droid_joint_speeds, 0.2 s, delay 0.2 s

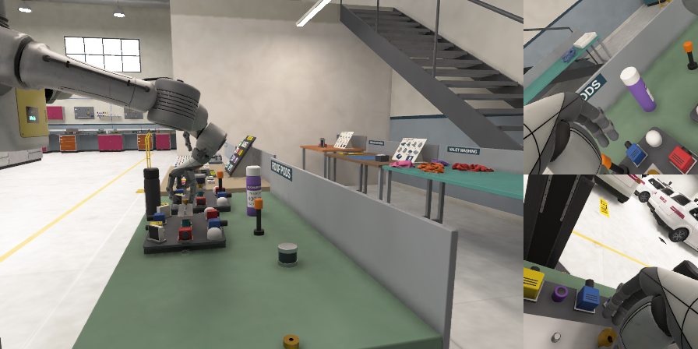R joints 74 17 -77 84 111 -72 -77, 499 112 105, 0 0 -100, -87 50 0, 36, tips 14 24 135, 25 76 135, 7 76 135, -11 43 71. L joints 50 92 -62 124 66 -42 37, 587 392 258, 0 0 -100, -94 35 0, 45, tips 14 -20 134, 26 -81 136, 7 -82 136, -11 -43 71. Torso joints 764. Base. Camera 422 -1014 349, 30 94 -15, 95 -30 -1

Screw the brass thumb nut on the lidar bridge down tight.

[0.06, -0.02, -0.09, 0.14, 0.00, 0.14, 0.15, 0.69, 0.001, 0.008, -0.003, 0.000, 0.000, 0.000, 0.000, 0.000, 0.000, 0.000, 0.000, 0.000, 0.01, 0.00, 0.00, -0.02, 0.04, 0.00, -0.03, 0.57, 0.000, 0.000, 0.000, 0.000, 0.000, 0.000, 0.000, 0.000, 0.000, 0.000, 0.000, 0.000, -0.007, 0.000, 0.000, 0.00]
